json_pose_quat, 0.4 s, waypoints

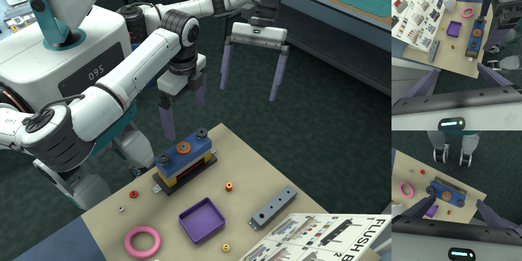R 365 73 189, 0 0 -100, 0 100 0, 128. L 468 222 222, 13 -46 -88, -99 -11 -9, 128. Base. Camera 677 -333 745, -37 53 -77, 84 55 -2
{"right": {"position": [0.365, 0.073, 0.189], "rotation": [0.000, 0.000, -1.000, 0.000], "gripper": 0.128}, "left": {"position": [0.468, 0.222, 0.222], "rotation": [0.130, 0.715, -0.654, 0.211], "gripper": 0.128}, "base": [0.000, 0.000, 0.000]}

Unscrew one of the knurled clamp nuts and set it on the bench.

{"left": {"position": [0.463, 0.205, 0.209], "rotation": [0.061, 0.578, -0.806, 0.113]}}
